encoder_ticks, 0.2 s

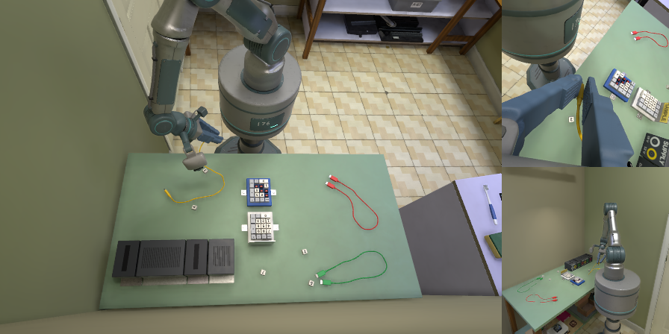R joints 59 35 121 20 63 7, 257 -229 204, -5 66 -75, 99 13 5, 8. Torso joints 283. Base. Camera 762 -290 1039, -40 16 -90, 25 97 6
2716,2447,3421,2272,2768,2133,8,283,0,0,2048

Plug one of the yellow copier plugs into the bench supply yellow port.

2725,2441,3437,2317,2751,2146,0,283,0,0,2048
